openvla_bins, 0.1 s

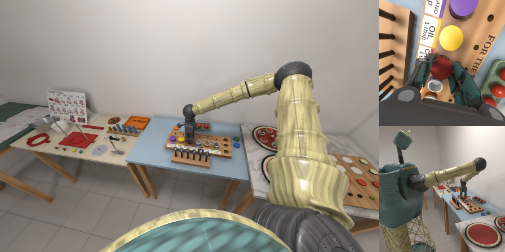R 3 87 903, 0 75 66, 18 -65 74, 45. Base. Head -24 41. Camera 740, 0 -75 -66

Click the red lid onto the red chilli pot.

128 130 130 128 128 128 77 128 128 128 128 128
